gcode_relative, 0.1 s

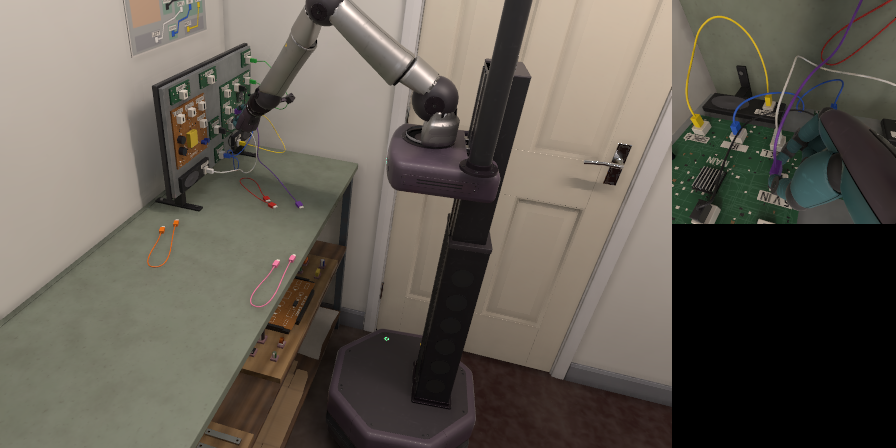R 672 -262 1077, 73 -68 -3, 1 5 -100, 5, tips 15 32 124, 16 60 126, 7 45 62, -10 44 55, -22 42 50. Base. Camera 120 1258 1667, 11 -84 -53, -98 -17 7

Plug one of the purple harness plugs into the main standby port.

G91 G1 X2.0 Y0.0 Z0.2 A0.0 B0.0 C0.0 S0.0
